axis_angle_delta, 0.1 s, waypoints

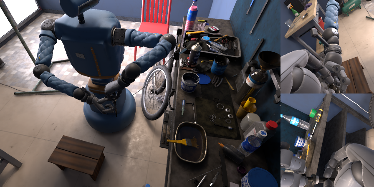R 505 311 86, -42 91 3, 81 39 -44, 0, tips 16 36 108, 24 52 109, 6 45 63, -14 43 56. L 506 308 148, 0 0 -100, -27 96 0, 6, tips 16 -35 123, 25 -61 124, 6 -54 123, -13 -41 59. Camera 1057 563 876, -63 -13 -76, -20 98 0

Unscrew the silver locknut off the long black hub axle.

right position: 0.0 0.0 0.0; rotation: -0.48 0.82 -0.32 0.1; thumb: 0.5 1.5 -0.5; index: -0.1 -2.0 -1.9; middle: 0.0 -0.1 0.0; ring: 0.0 -0.1 0.0
left position: -0.1 -0.1 -0.1; rotation: 0.00 0.00 1.00 20.5; gripper: 0.5; thumb: 0.2 0.0 0.0; index: 0.0 0.2 0.0; middle: 0.0 -0.2 0.1; ring: 0.0 -0.1 0.0
